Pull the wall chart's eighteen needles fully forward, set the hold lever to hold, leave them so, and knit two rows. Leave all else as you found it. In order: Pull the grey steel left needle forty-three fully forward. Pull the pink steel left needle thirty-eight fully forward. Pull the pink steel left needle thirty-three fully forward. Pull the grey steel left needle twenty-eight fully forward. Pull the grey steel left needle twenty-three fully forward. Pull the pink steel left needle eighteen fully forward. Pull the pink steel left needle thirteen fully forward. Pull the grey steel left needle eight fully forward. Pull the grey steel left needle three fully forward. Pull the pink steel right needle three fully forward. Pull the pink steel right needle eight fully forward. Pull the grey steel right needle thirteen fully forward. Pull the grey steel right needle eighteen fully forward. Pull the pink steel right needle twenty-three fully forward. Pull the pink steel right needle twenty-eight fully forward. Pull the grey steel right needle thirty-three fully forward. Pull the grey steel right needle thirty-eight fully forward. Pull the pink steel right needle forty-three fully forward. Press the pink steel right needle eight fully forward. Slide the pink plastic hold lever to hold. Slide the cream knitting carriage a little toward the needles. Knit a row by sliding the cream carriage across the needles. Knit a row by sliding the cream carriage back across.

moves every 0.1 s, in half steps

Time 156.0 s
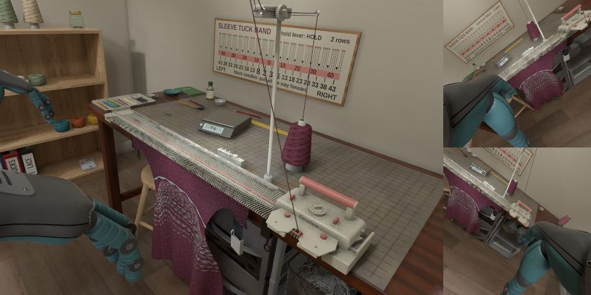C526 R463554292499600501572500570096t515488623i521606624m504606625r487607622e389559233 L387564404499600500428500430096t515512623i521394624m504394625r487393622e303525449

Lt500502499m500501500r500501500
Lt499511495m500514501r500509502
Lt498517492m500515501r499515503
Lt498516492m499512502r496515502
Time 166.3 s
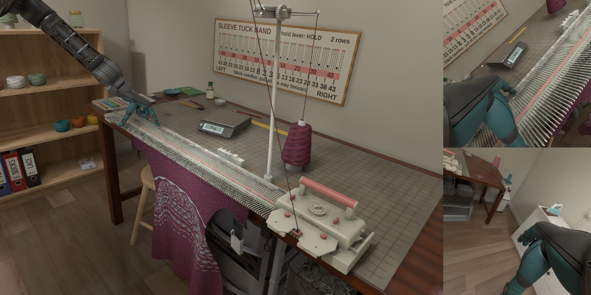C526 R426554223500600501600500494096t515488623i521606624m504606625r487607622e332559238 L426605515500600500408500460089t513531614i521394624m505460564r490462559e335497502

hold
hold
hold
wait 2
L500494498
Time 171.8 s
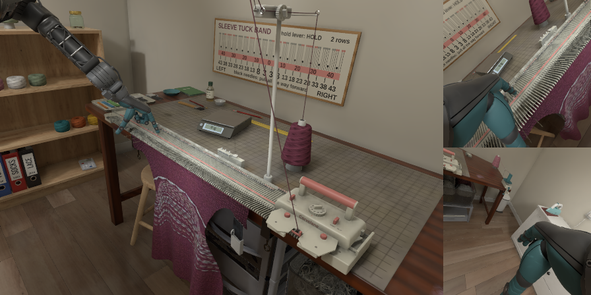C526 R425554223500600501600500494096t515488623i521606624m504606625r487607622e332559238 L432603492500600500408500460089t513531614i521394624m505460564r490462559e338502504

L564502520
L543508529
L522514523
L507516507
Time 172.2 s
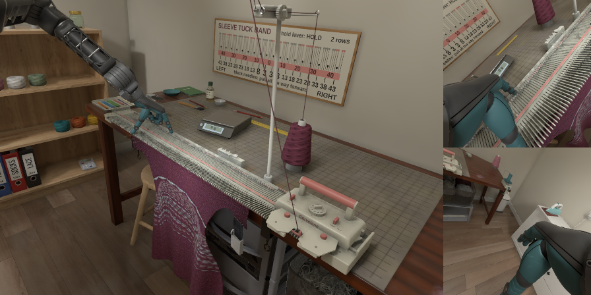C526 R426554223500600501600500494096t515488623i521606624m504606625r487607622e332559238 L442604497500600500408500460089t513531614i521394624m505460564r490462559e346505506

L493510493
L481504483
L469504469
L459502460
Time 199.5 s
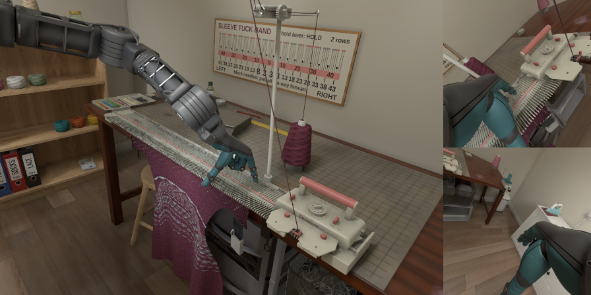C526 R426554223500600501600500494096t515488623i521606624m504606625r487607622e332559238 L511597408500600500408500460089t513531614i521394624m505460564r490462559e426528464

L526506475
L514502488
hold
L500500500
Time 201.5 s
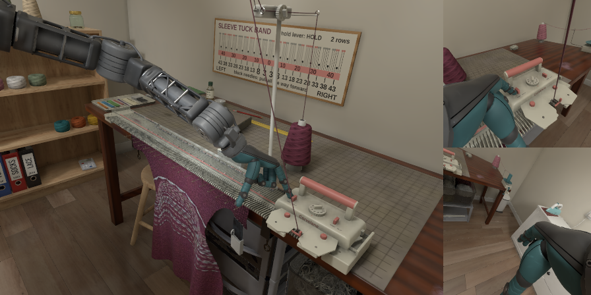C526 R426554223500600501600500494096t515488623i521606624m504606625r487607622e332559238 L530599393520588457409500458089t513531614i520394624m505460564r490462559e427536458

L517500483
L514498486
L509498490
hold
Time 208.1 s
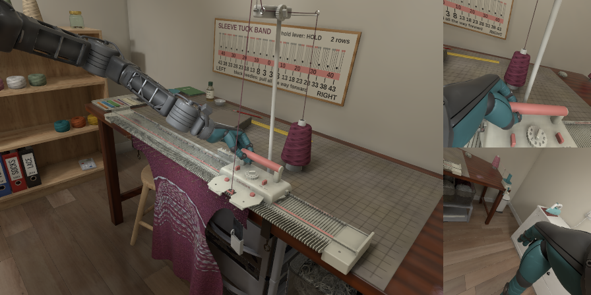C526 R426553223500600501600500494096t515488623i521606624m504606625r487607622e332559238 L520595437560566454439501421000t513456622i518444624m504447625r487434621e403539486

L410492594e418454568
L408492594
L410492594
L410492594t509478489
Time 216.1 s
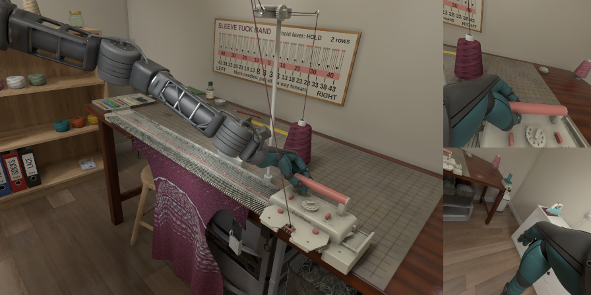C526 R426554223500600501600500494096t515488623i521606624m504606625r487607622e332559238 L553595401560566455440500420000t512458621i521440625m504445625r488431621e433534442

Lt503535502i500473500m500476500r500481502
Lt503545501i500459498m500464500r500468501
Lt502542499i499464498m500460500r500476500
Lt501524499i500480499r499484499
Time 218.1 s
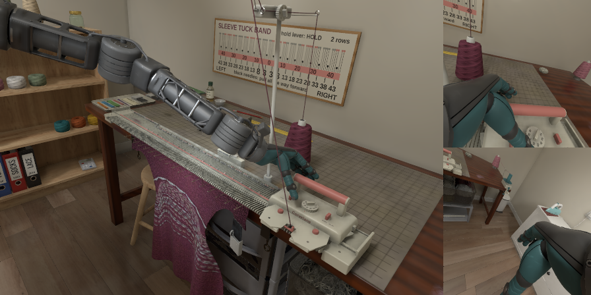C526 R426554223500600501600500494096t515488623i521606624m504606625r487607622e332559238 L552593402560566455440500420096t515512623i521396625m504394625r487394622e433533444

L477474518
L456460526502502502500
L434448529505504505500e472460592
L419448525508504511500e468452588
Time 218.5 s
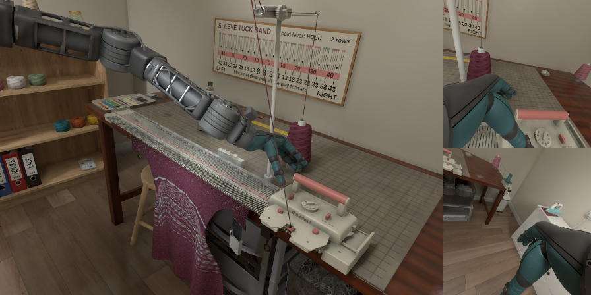C526 R426554223500600501600500494096t515488623i521606624m504606625r487607622e332559238 L543585407558568455439501421096t515512623i521396625m504394625r487394622e429527459

L409454515510506515500e470452574
L404462506515508516500
L401466502517510517500
L401470500518510521500
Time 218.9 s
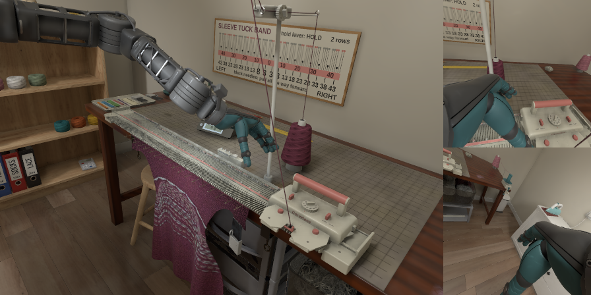C526 R426554223500600501600500494096t515488623i521606624m504606625r487607622e332559237 L522577409549578460435501424096t515512623i521396625m504394625r487394622e422519473

L402470498516510522500e474464537
L413474498515508518500e477468530
L427478498513508516500e483474521
L443484497510506513500
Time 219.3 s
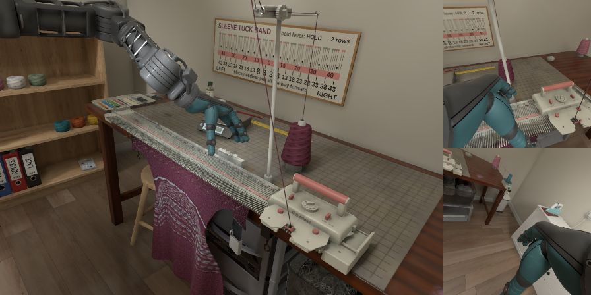C526 R426554223500600501600500494096t515488623i521606624m504606625r487607622e332559238 L503571409536587466431501428096t515512623i521396625m504394625r487394622e417512480

L457486499508504511500
L476492500
hold
hold
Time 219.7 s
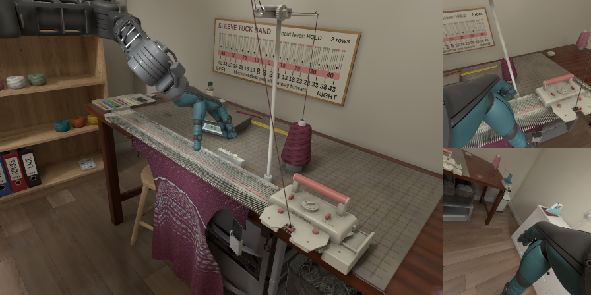C526 R426554223500600501600500494096t515488623i521606624m504606625r487607622e332559237 L497570409531590469429500429096t515512623i521396625m504394625r487394622e415511482

hold
hold
hold
hold
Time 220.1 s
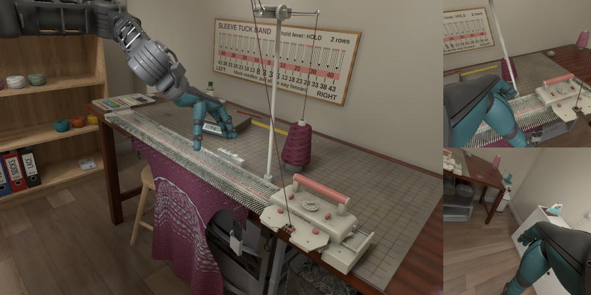C526 R426554223500600501600500494096t515488623i521606624m504606625r487607622e332559237 L497570409531590469429500429096t515512623i521396625m504394625r487394622e416511482

hold
hold
hold
hold
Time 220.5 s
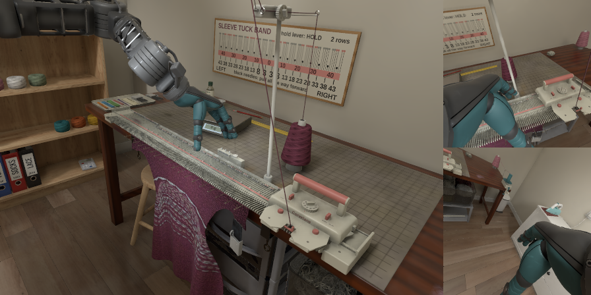C526 R426554223500600501600500494096t515488623i521606624m504606625r487607622e332559237 L497570409531590469429500429096t515512623i521396625m504394625r487394622e416511482

hold
hold
hold
hold
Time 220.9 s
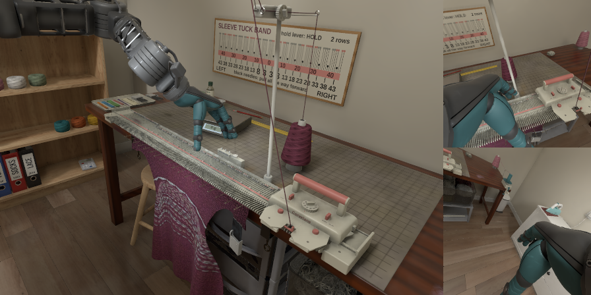C526 R426554223500600501600500494096t515488623i521606624m504606625r487607622e332559237 L497570409531590469429500429096t515512623i521396625m504394625r487394622e416511482

hold
hold
hold
hold
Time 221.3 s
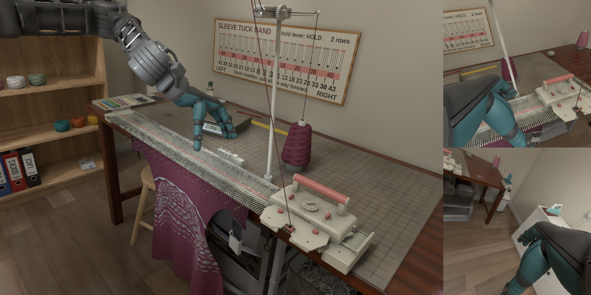C526 R426554223500600501600500494096t515488623i521606624m504606625r487607622e332559237 L497570409531590469429500429096t515512623i521396625m504394625r487394622e416511482

done
